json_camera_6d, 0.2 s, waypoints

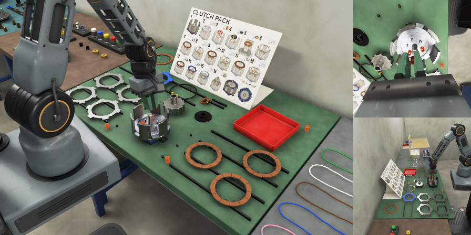R -85 -44 993, 12 85 51, -76 41 -50, 12. Base. Camera 703, -1 -78 -62
{"arm": {"position": [-0.085, -0.044, 0.993], "rotation": [0.635, 0.333, -0.697, -0.764, 0.408, -0.501], "gripper": 0.012}, "base": [0.000, 0.000, 0.000]}

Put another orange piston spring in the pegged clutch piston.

{"arm": {"position": [-0.070, -0.020, 0.988], "rotation": [0.713, 0.283, -0.642, -0.689, 0.455, -0.565], "gripper": 0.008}, "base": [0.000, 0.000, 0.000]}
